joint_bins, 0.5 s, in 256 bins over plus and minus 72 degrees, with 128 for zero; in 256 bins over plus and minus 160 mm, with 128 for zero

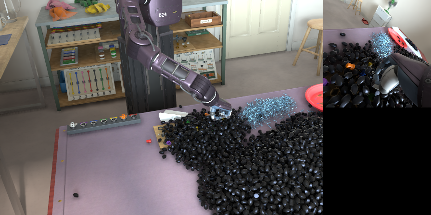R joints 66 24 -95 53 120 -49 -71, 543 -58 40, -5 0 -100, 13 99 0, 0, tips 15 31 91, 16 45 92, 5 36 58, -8 35 51, -18 33 47. Torso joints 664. Base. Camera 1402 -781 733, -76 42 -49, 52 85 -7

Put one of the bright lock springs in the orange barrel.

129 129 128 129 128 128 129 0 128 128 128 128 128 128 128 128 129 128 128 129 128 128 128 128 128 128 128
